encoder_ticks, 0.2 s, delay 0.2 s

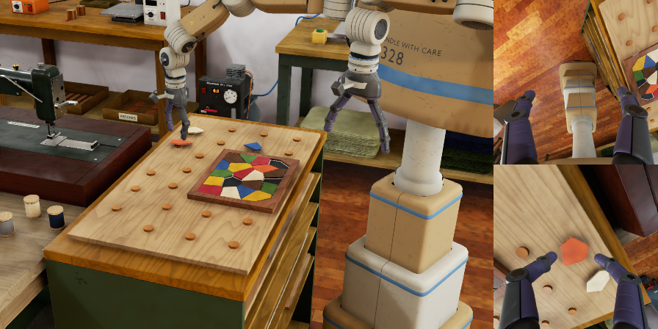R joints 93 70 -147 55 -43 28 -173, 264 -689 63, 0 0 -100, -18 -98 0, 59, tips 0 -38 146, 0 38 147. L joints 115 -6 -96 85 -84 25 -89, 346 18 304, 0 0 -100, 0 -100 0, 126, tips 0 75 146, 0 -74 147. Torso joints 631. Base. Camera 1379 710 853, -64 -62 -45, -71 71 1
3111,2849,381,2674,1564,2368,81,59,0,-38,146,0,38,147,3355,1975,961,3012,1094,2334,1039,126,0,75,146,0,-74,147,631,0,0,2048

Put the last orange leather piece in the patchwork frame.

3116,2881,394,2692,1590,2360,71,60,0,-39,146,0,38,147,3355,1975,961,3012,1094,2334,1039,126,0,75,146,0,-74,147,631,0,0,2048
